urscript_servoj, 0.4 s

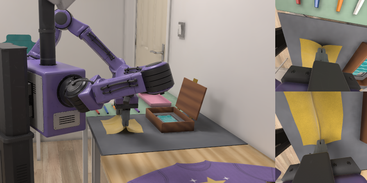R joints 129 61 61 143 -50 -88 37, 322 -156 44, 4 9 -100, 91 -42 0, 2. L joints 156 -9 36 110 11 -51 117, 392 -7 44, -4 -9 -99, 91 -42 0, 2. Torso joints 579. Base. Camera -530 -1329 508, 60 77 -22, 79 -61 3
servoj([2.2538, 1.0710, 1.0566, 2.5024, -0.8739, -1.5347, 0.6371]) # right
rq_move(250) # right
servoj([2.7247, -0.1498, 0.6236, 1.9284, 0.1950, -0.8940, 2.0334]) # left
rq_move(250) # left
set_torso([0.579])
set_base([0.000, 0.000, 0.0000])

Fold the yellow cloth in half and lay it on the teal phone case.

servoj([2.2918, 1.0715, 1.0748, 2.4935, -0.8076, -1.5648, 0.6356]) # right
rq_move(249) # right
servoj([2.7522, -0.1336, 0.6308, 1.9238, 0.2104, -0.9375, 2.0479]) # left
rq_move(249) # left
set_base([0.000, 0.000, -0.0001])
